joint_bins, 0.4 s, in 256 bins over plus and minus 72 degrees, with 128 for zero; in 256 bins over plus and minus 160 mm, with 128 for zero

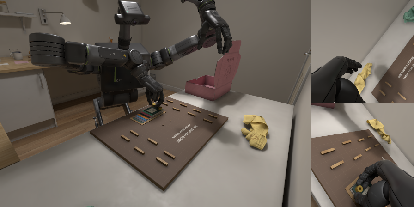R joints 129 24 -96 128 71 -64 69, 413 42 805, -1 -1 -100, 72 70 -1, 14, tips 15 32 124, 24 61 125, 5 61 125, -10 42 56, -22 42 51. L joints 149 44 -85 94 93 -97 49, 542 209 1067, 0 0 -100, -100 0 0, 96, tips 15 12 123, 21 -106 124, 4 -106 125, -13 -107 122, -28 -104 102. Torso joints 93. Camera 1016 -289 1121, -79 44 -42, 47 88 4

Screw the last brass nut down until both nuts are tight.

116 135 135 111 172 145 28 44 128 127 128 128 129 128 129 130 128 128 127 133 129 125 132 128 128 128 128 128 128 128 255 128 128 128 128 128 128 128 128 128 128 128 128 128 128 128 128
